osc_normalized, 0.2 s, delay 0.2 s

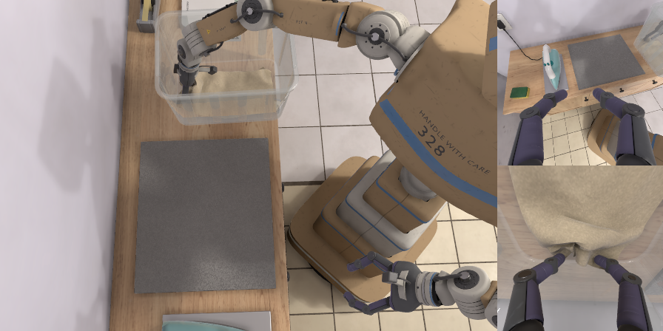R 250 -738 26, 17 -16 -97, 71 71 0, 46, tips 0 -32 146, 0 30 147. L 424 0 377, 38 -59 -71, -84 -54 0, 40, tips 0 28 146, 0 -28 147. Camera 623 -108 1328, -24 -22 -95, -68 73 0

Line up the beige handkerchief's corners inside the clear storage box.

[-0.003, 0.003, -0.011, 0.000, 0.000, 0.000, 0.21, 0.000, 0.000, 0.000, 0.000, 0.000, 0.000, 0.000, 0.000, 0.000, 0.000, 0.000, 0.000, 0.37, 0.000, 0.000, 0.000, 0.000, 0.000, 0.000]
